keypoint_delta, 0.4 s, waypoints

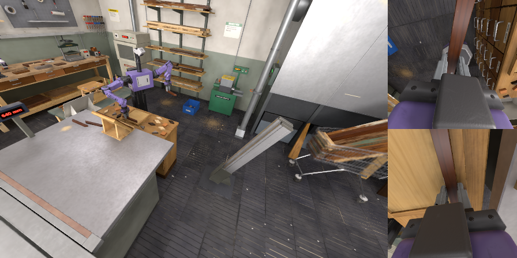R -734 1058 1418, 0 100 0, -39 0 -92, 24. L -284 864 1864, 0 100 0, -70 0 -72, 24. Base. Camera 1115, 6 64 77, 100 -10 0

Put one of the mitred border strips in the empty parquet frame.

R500513501496501490504501508 L500500500507499508493500493
